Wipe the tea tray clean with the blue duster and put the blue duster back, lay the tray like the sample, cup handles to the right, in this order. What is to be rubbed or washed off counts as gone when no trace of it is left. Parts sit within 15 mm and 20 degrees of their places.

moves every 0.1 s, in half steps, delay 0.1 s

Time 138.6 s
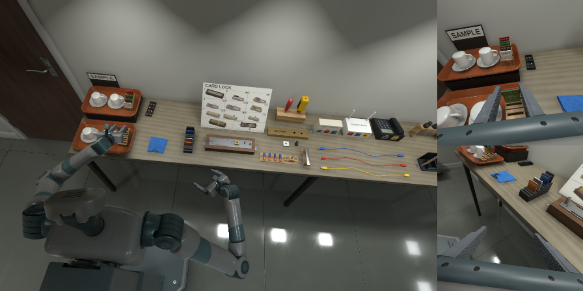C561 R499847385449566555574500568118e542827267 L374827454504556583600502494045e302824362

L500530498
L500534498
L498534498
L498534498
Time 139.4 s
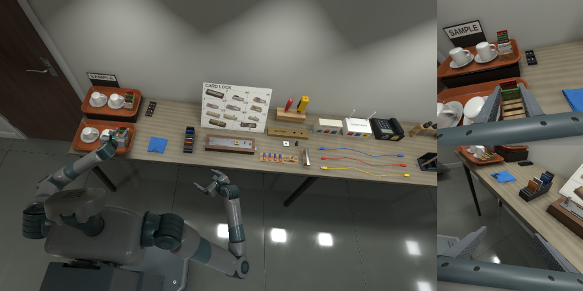C561 R499847385449566555574500568118e542827267 L374836454502553585600505494045e302827358

L498500498500500500497
L498498498500500500496
L498498498500500500509
hold
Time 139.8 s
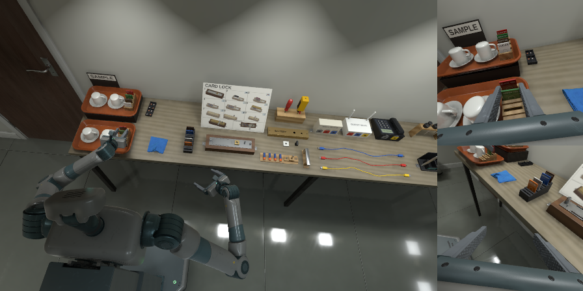C561 R499847385449566555574500568118e542827267 L374836454502553585600505494045e302827358

hold
L498498500500500500512
hold
hold
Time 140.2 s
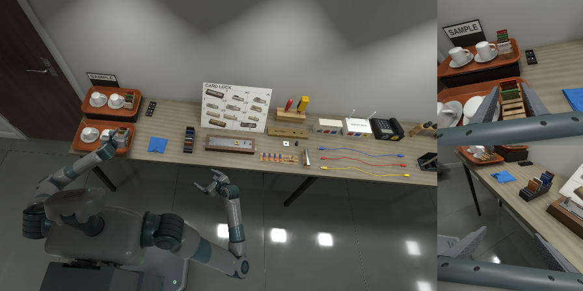C561 R499847385449566555574500568118e542827267 L374836454502553585600505494057e302827358

hold
L499488494
L498470486
L509454481500502498500
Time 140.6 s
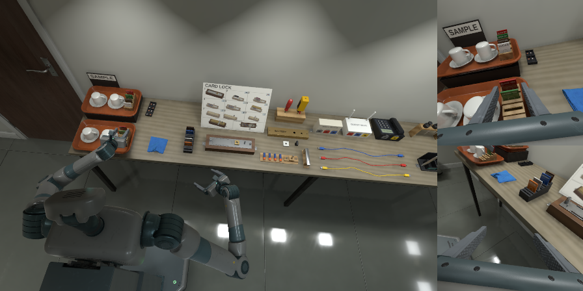C561 R499847385449566555574500568118e542827267 L374834453502553585600505494057e302827359

L522446483500506498500
L552442489500510498500
L585436495498510498500e569490556
L617436497496510497500e602492568
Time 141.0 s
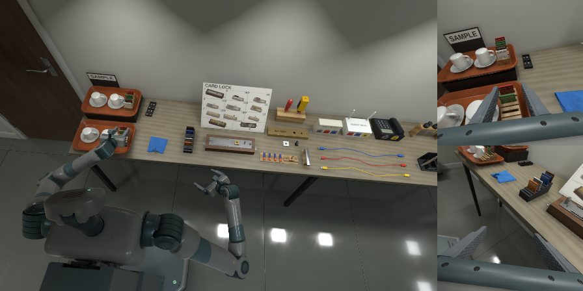C561 R499847385449566555574500568118e542827267 L380826451506553584599504490057e305825364

L635440502e626492573
L645448503496506497500e638488571
L649456503
L651464504
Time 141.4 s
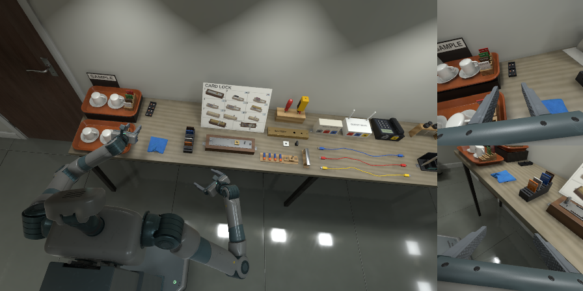C561 R500847385449566555574500568118e542827267 L402818452510555583599503487057e325823375

L651470506498500498500
L652478508498500498500e647476535
L652484508498500498500e646476525
L654494508498500498500e645474515
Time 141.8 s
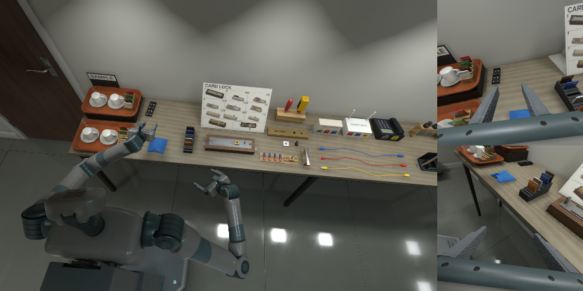C561 R500847385449566555574500568118e542827267 L426814454510556582599502487057e348820381

L652500510498498498500e642472509
L652510512498498498500e639470500
L649518516498496498500
L646530521498496498500
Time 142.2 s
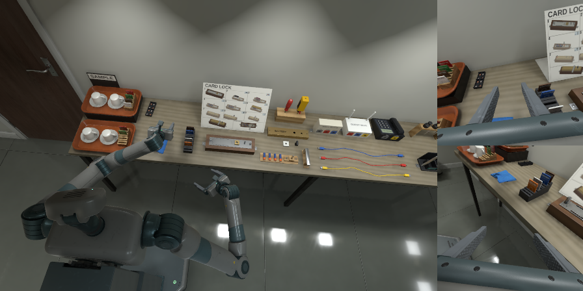C561 R500847385449566555574500568118e542827267 L450816456509557582599501488057e370815382

L640544526498494498500
L621556528500494498500
L595566531500494498500
L563568528
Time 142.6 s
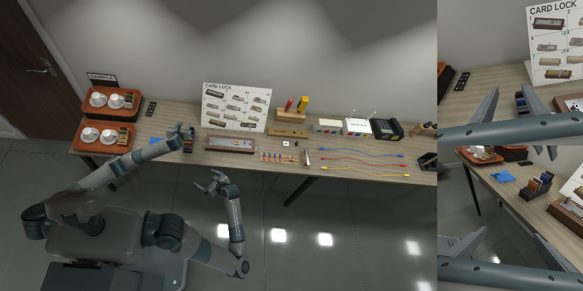C561 R500847385449566555574500568118e542827267 L470824461506558581600501492057e389809379

L535562529500496498500
L515556524
L503548521
L500536514
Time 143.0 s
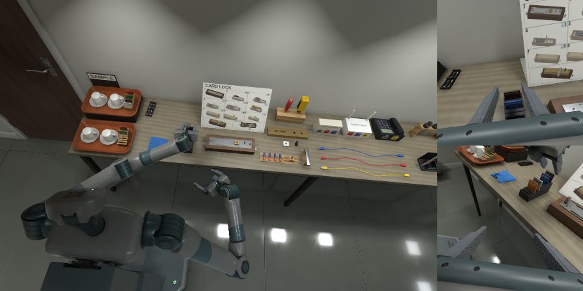C561 R499847385449566555574500568118e542827267 L475833465504558582600500494057e395808377

hold
hold
hold
hold
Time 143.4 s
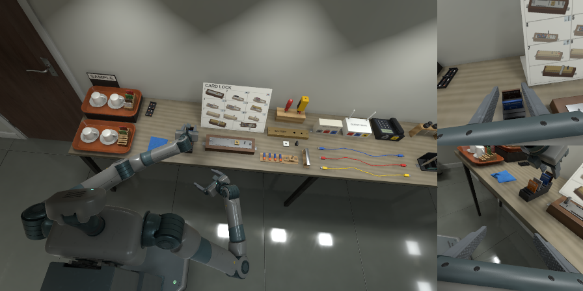C561 R500847385449566555574500568118e542827267 L475836466505558582600500494057e395809376

hold
hold
L498498500
L498498500502500500497
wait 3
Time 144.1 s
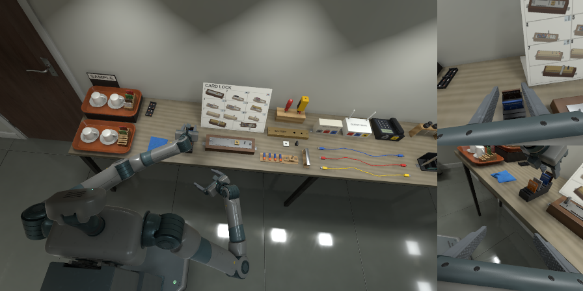C561 R500847385449566555574500568118e542827267 L475836466505557582600500494057e395809376

hold
hold
L496498497500500500497
hold
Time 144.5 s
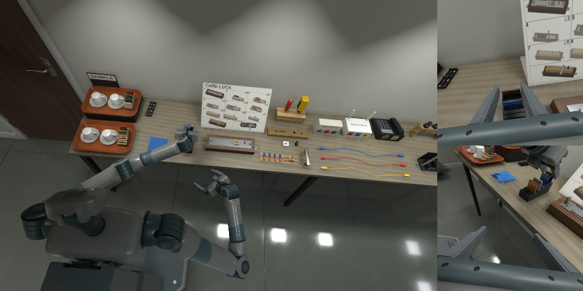C561 R500847385449566555574500568118e542827267 L475836466505557582600500494051e395809376

L498498498500500500497
L498496498
L498496498500500500497
hold
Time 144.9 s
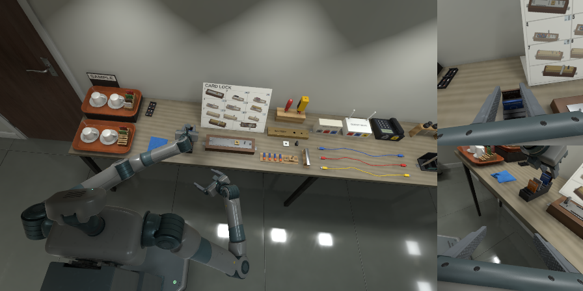C561 R500847385449566555574500568118e542827267 L475836466505557582600500494045e395809376

L496498497500500500497
hold
L496486497
L498464498500500500496
L496438499500502500509
L492416499
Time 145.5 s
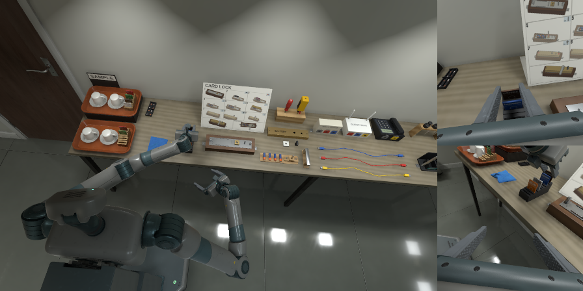C561 R500847385449566555574500568118e542827267 L475834466505557582600500494045e395808377

L486414498500504500500
L478426495500506500500
L463440493500508500500
L439446490500508500500
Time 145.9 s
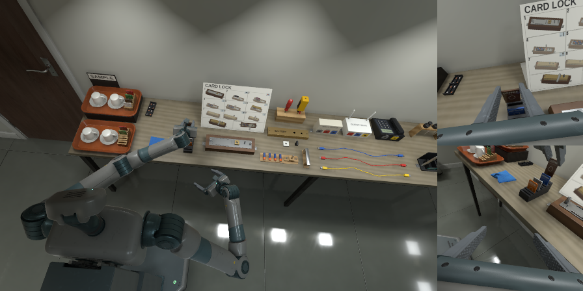C561 R500847385449566555574500568118e542827267 L473821466507557582600500491045e391805381

L411450488500510498500e415526521
L383454485500510500500e393534518
L363460480500508500500
L354464479500506500500
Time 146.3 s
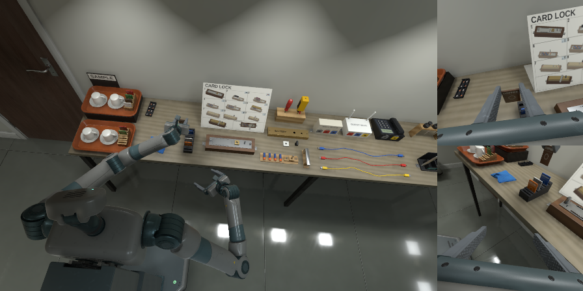C561 R500847385449566555573500568118e542827267 L460814464512557581599500486045e376810384

L348468476500504500500
L346470474
L346470472e373522497
L346470472e376518492
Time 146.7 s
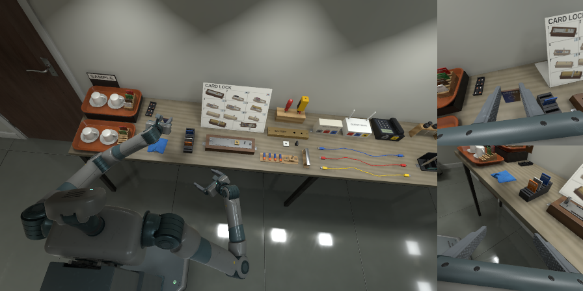C561 R499847385449566555574500568118e542827267 L437809461514557581599500483045e355814385

L347470470e379514488
L347470470e377510484
L345474468e378508478
L343480467500496502500
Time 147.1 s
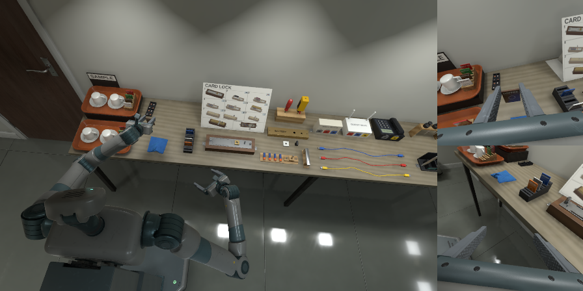C561 R499847385449566555574500568118e542827267 L414805457514557581599500483045e335816383

L347488466500494500500
L353502467500492500500
L373514469500492500500e400514451
L400522475500492500500
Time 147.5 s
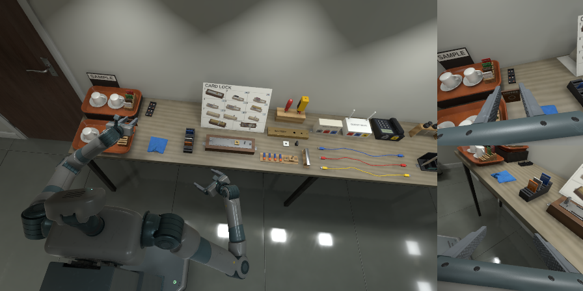C561 R499847385449566555574500568118e542827267 L390803452512557581599500486045e316817376

L424538480500492502500
L438556484500492502500
L447580487500492500500
L457602488500492500500e459546426
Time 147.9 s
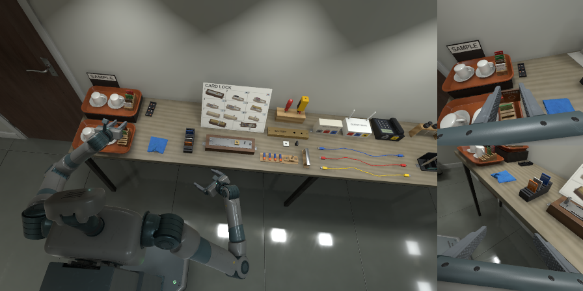C561 R500847385449566555574500568118e542827267 L378810449508557582599500490045e307821368

L469604490e471546430
L481586491500494500500
L491558495
hold
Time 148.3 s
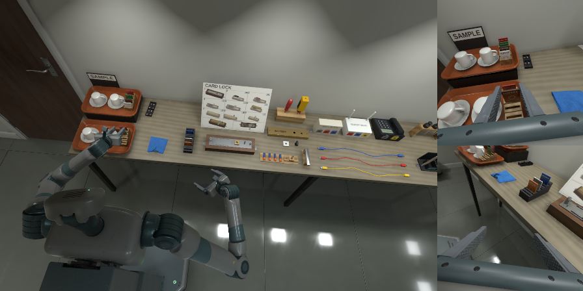C561 R499847385449566555574500568118e542827267 L373825447505557582600500493045e303828359

hold
L498502498
hold
hold
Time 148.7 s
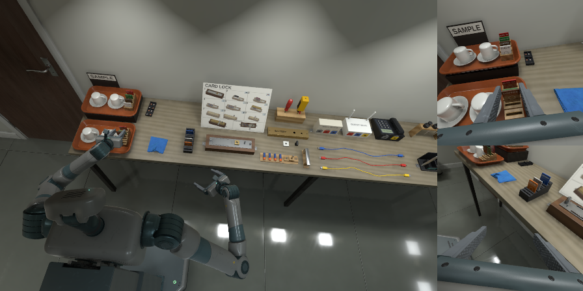C561 R499847385449566555574500568118e542827267 L373828447505557582600500494045e303828358

L496508499506500503500
L494518499512498504500
L494528497
L496532497508498503500
L498532498
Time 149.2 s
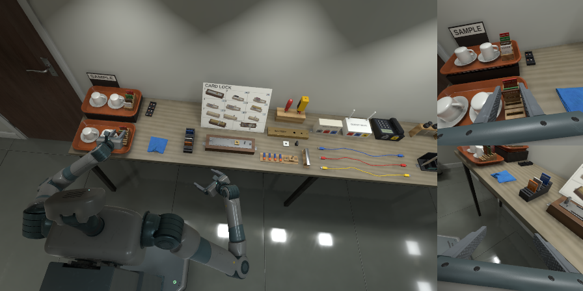C561 R499847385449566555574500568118e542827267 L373831447503554584600502495045e302830355

L498534498
L498534498
L496530499
hold
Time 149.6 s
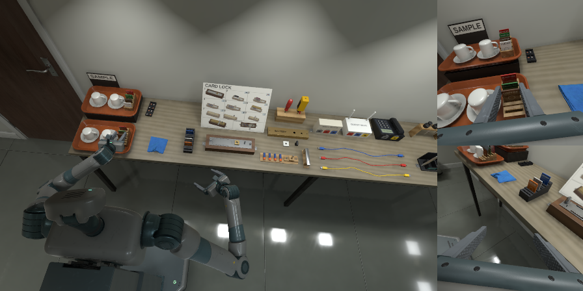C561 R500847385449566555574500568118e542827267 L373836447502553585600503495045e302832352

L498508498
hold
hold
hold
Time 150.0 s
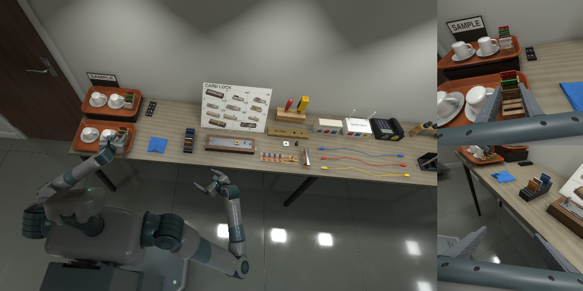C561 R499847385449566555574500568118e542827267 L373838447503553585600503495045e302832351

L498498498500500500512
hold
hold
hold
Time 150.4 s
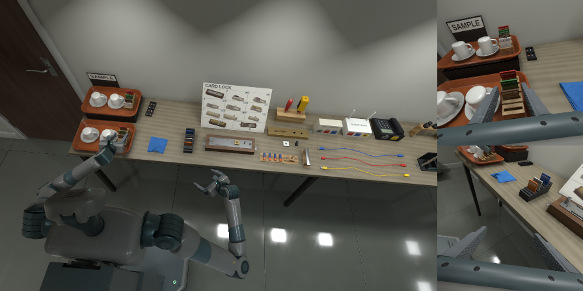C561 R499847385449566555574500568118e542827267 L373838447503553585600503495057e302832351

L498496498
L497480492
L500464484
L515452482
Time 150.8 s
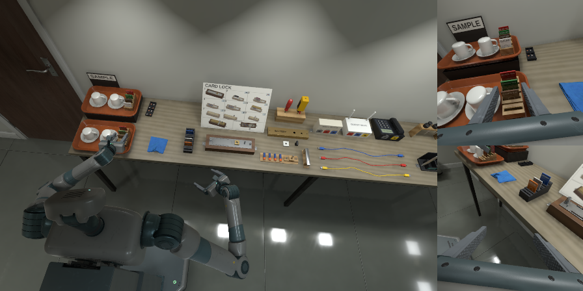C561 R499847385449566555574500568118e542827267 L372836447502553585600503495057e302832352

L534448484e538498531
L568444491498502498500e572502550
L596440494e603502564
L620440496e626498573
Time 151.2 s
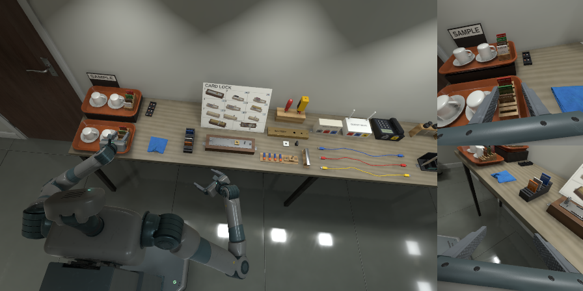C561 R499847385449566555574500568118e542827267 L381828445503553584600502495057e310832358

L634446495498500500500e640494571
L640454494498500500500e645490563
L644464495e646486553
L646472493498502500500e644486543
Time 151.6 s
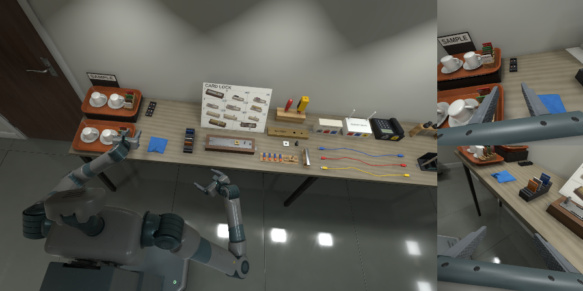C561 R500847385449566555574500568118e542827267 L402820445503554584600502495057e332831369

L646482493
L646490493498502498500
L646498495
L648508493498500498500
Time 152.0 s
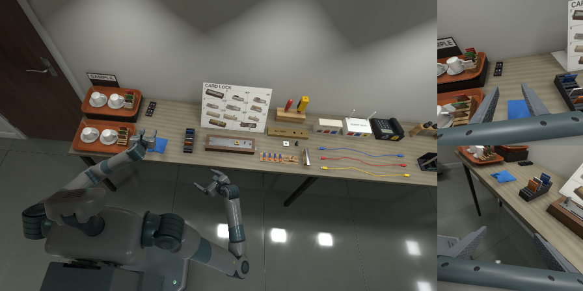C561 R500847385449566555574500568118e542827267 L425819444504555583600501494057e353828373

L646514495
L646522495e624482490
L644530495498502498500e619482483
L642538496498502498500e616482477
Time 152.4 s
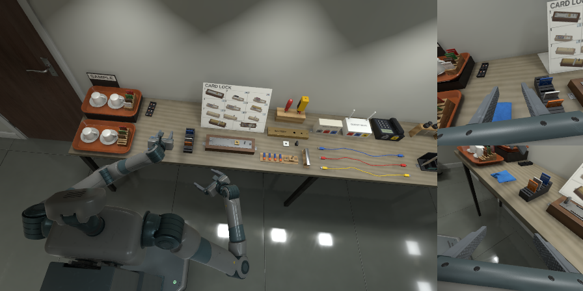C561 R500847385449566555574500568118e542827267 L448822444504556583600501495057e373825373

L635544498
L621550500498502498500
L603554501e572474487
L570552507e542474502
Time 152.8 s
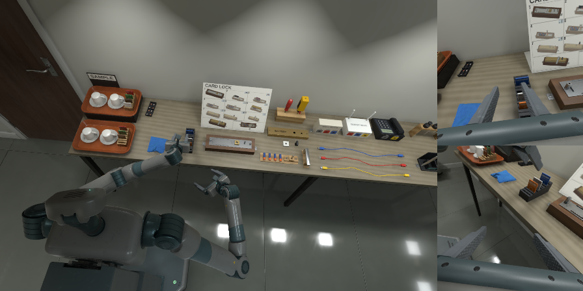C561 R500847385449566555574500568118e542827267 L469830444504557582600501494057e388822369

L541548511e521480507
L516544514
L506538513
L501524510
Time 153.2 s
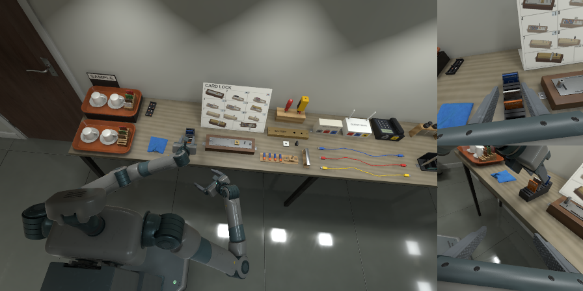C561 R499847385449566555574500568118e542827267 L474837446505557582600500494057e391819370

hold
hold
hold
hold
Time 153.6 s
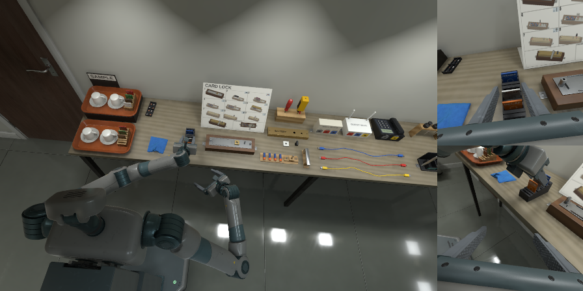C561 R500847385449566555574500568118e542827267 L474839447505557582600500494057e391820370

hold
L498498498
L498498498500500500497
L498498498500500500496
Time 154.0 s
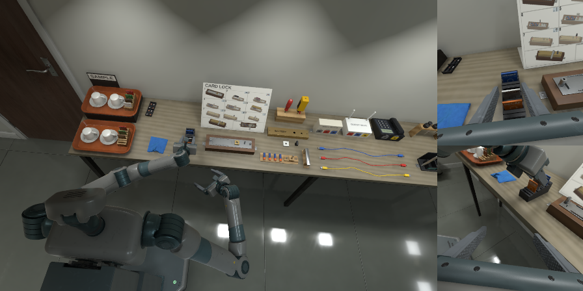C561 R500847385449566555574500568118e542827267 L474839447505557582600500494054e390820370

hold
L498498498500500500497
hold
L498498498500500500497
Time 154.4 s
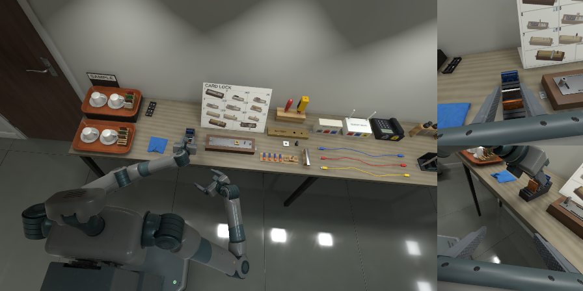C561 R500847385449566555574500568118e542827267 L474839447505557582600500494050e391820370

hold
L498496498500500500497
hold
hold
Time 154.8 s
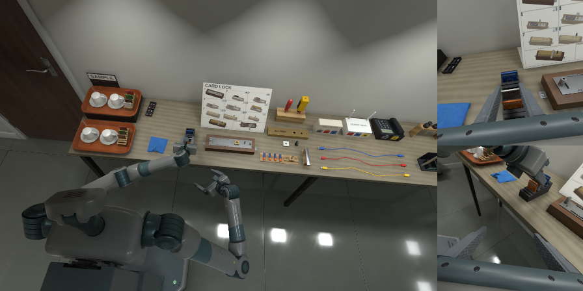C561 R500847385449566555574500568118e542827267 L474839447505557582600500494045e391820370

hold
L496482499
L496462499
L494446499500502500500
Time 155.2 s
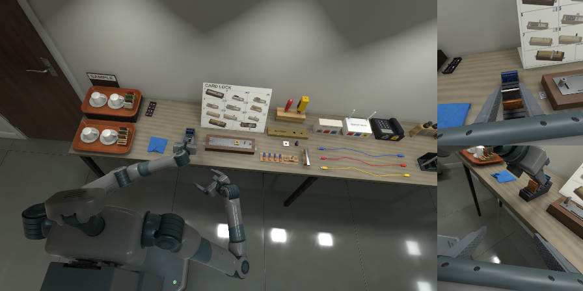C561 R500847385449566555574500568118e542827267 L474837447505557582600500494045e391819370

L492440499500504500500
L472444498500508500500
L446452499500512500500
L415456499500514500500
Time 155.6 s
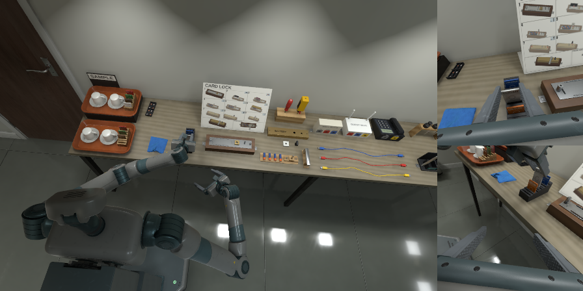C561 R500847385449566555574500568118e542827267 L471829447508557581600500490045e387818374

L387458501500516500500
L371458499500514500500
L361458498500512500500
L359458496500508500500e373514514
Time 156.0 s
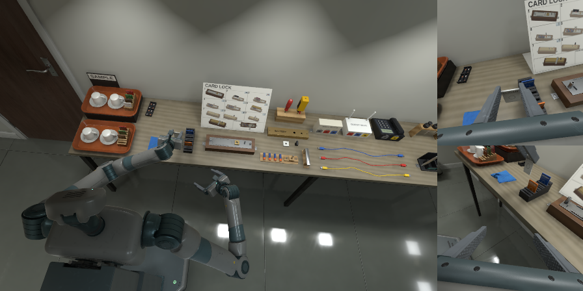C561 R499847385449566555573500568118e542827267 L453823447515557581598500482045e368821378

L357456497500506500500e374510510
L357456495500506500500e378506504
L355456495
L356456493
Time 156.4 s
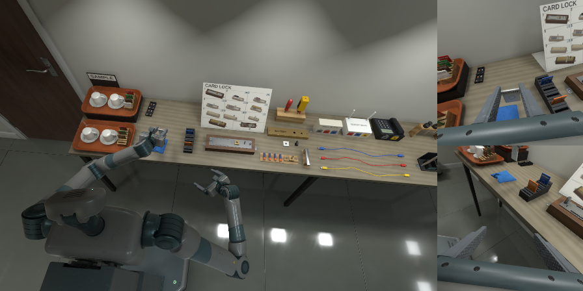C561 R500847385449566555574500568118e542827267 L431816447518557580598500478045e348822379

L356456491
L354456491e382488491
L354456489e383486487
L354460487500496500500e386486479
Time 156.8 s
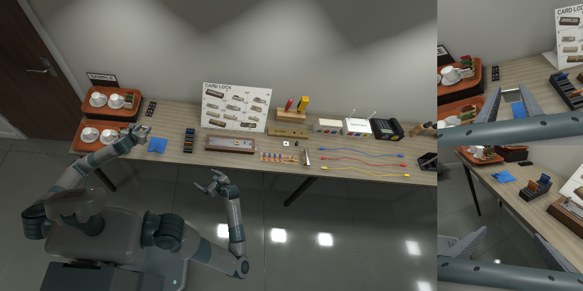C561 R500847385449566555574500568118e542827267 L409809445518557580598500478045e329820378

L353466485500494500500e387486473
L363478484500490500500
L375492484500488500500
L401506485500488502500
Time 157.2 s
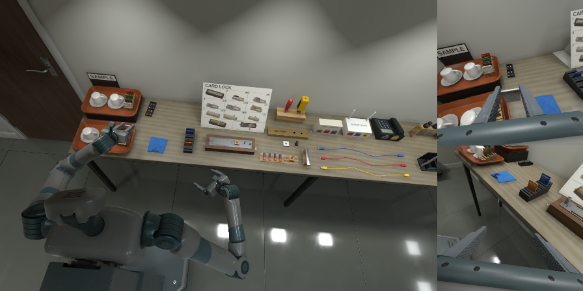C561 R499847385449566555574500568118e542827267 L387805443515557580598499482045e312819373

L425518488500490502500
L441540490500490500500
L447568491500486500500e463536441
L455592490500486500500e471548430
